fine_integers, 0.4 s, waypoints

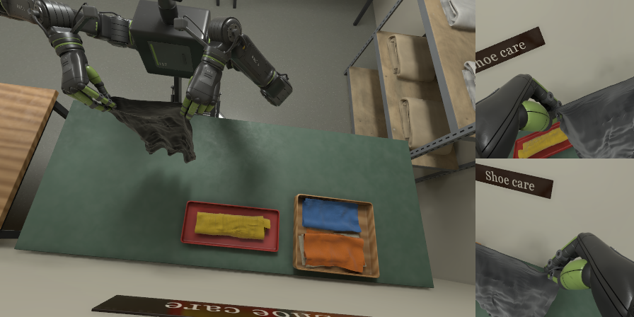R 474 -55 458, 26 51 -82, 95 3 32, 0, tips 13 43 124, 24 48 125, 7 50 127, -10 43 56, -22 42 51. L 467 151 456, 33 -35 -88, -94 0 -35, 0, tips 14 -45 124, 24 -49 125, 6 -50 126, -10 -43 56, -22 -42 51. Base. Camera 781 278 1005, -34 4 -94, -10 99 8
47387,-5457,45752,-18983,-21418,-8763,0,1308,4325,12427,2408,4807,12490,665,5025,12702,-962,4284,5577,-2174,4163,5065,46721,15091,45610,-20817,22206,-7765,0,1450,-4458,12378,2436,-4884,12529,624,-4951,12560,-1005,-4313,5582,-2188,-4209,5103,0,0,0

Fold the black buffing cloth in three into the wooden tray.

47463,-5249,45732,-18988,-21456,-8731,0,2051,8218,10133,1739,3016,11542,329,2816,11220,-973,4307,5566,-2107,4084,5130,46798,15316,45568,-20829,22209,-7795,0,2034,-8227,10074,1704,-2883,11494,378,-3006,11239,-1020,-4342,5568,-2137,-4158,5147,177,5585,1
